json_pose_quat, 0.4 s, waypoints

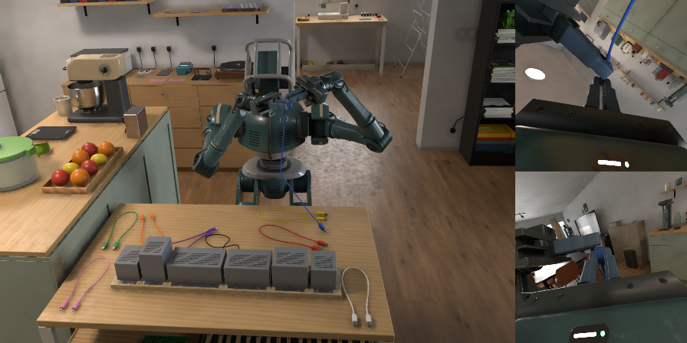R 482 86 525, 67 73 14, 74 -67 -7, 13. L 489 101 551, 72 -69 -7, 61 68 -40, 7. Base. Camera 1986 146 1020, -89 -10 -44, -9 100 -4
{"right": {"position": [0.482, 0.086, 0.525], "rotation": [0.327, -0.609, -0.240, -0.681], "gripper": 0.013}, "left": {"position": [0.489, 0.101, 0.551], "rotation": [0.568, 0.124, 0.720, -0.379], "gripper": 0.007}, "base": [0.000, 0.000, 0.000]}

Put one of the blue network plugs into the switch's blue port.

{"right": {"position": [0.482, 0.085, 0.525], "gripper": 0.000}, "left": {"gripper": 0.025}}
